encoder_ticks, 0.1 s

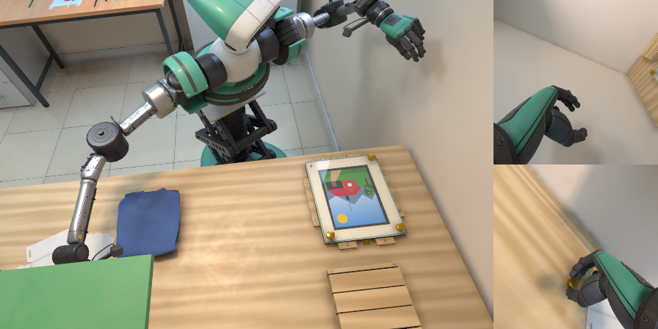R joints 88 83 -78 49 -73 50 155, 511 -726 17, 0 0 -100, 97 -26 0, 21, tips 15 27 125, 23 64 125, 6 64 126, -10 40 66, -22 39 60. L joints 151 106 -99 135 66 -51 6, 505 366 330, 72 24 -65, -68 42 -60, 43, tips 15 -18 125, 24 -76 125, 6 -76 125, -10 -41 66, -21 -39 60. Torso joints 134. Base. Camera 877 -461 922, -49 28 -82, 58 82 -6
3047,2990,1166,2607,1216,2617,3811,21,15,27,125,23,64,125,6,64,126,-10,40,66,-22,39,60,3767,3248,920,3579,2801,1462,2121,43,15,-18,125,24,-76,125,6,-76,125,-10,-41,66,-21,-39,60,134,0,0,2048

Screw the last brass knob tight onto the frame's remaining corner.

3048,2990,1166,2607,1216,2617,3811,21,15,26,124,23,59,125,6,65,125,-10,41,66,-22,40,60,3767,3249,920,3580,2801,1463,2121,43,15,-17,125,24,-76,125,6,-76,125,-10,-41,66,-21,-39,60,134,0,0,2048
